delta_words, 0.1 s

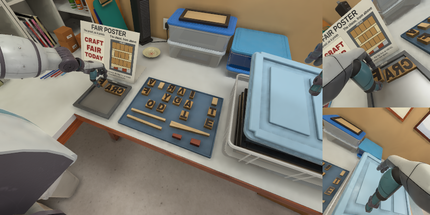R 420 265 320, 0 100 0, 50 0 87, 119, tips 21 -14 152, 30 130 154, 6 130 155. L -356 612 661, 1 100 2, -37 2 -93, 28, tips 22 -25 153, 22 -90 154, 9 -56 78. Camera 1464, 0 80 60, 100 0 0

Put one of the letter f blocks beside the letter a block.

R right 1 away 1t500500500i500500500m500500500 L left 2 down 4 away 1 tipaway 0 close 15t501487498i502512498m500500500
